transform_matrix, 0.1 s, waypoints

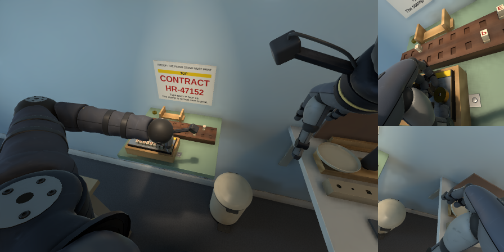R 424 -38 1128, 0 0 -100, 100 0 0, 96, tips 15 -12 123, 21 106 124, 4 106 125, -13 107 122, -28 104 102. L 427 328 850, 0 0 -100, -75 -66 0, 21, tips 17 -22 106, 17 -72 107, 7 -44 74, -10 -40 66, -22 -39 60. Camera 121 43 1352, 62 38 -69, 52 -85 0
right matrix: 0.000 1.000 0.000 0.424 1.000 0.000 -0.001 -0.038 -0.001 0.000 -1.000 1.128; gripper: 0.096; thumb: 0.015 -0.012 0.123; index: 0.021 0.106 0.124; middle: 0.004 0.106 0.125; ring: -0.013 0.107 0.122; little: -0.028 0.104 0.102
left matrix: 0.662 -0.750 0.001 0.427 -0.750 -0.662 0.001 0.328 0.000 -0.001 -1.000 0.850; gripper: 0.021; thumb: 0.017 -0.022 0.106; index: 0.017 -0.072 0.107; middle: 0.007 -0.044 0.074; ring: -0.010 -0.040 0.066; little: -0.022 -0.039 0.060

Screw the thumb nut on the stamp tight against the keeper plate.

right matrix: 0.000 1.000 0.000 0.423 1.000 0.000 0.000 -0.037 0.000 0.000 -1.000 1.128
left matrix: 0.652 -0.758 -0.003 0.427 -0.758 -0.652 0.002 0.328 -0.003 0.001 -1.000 0.850; gripper: 0.016; thumb: 0.017 -0.027 0.106; index: 0.017 -0.067 0.107; little: -0.021 -0.039 0.060
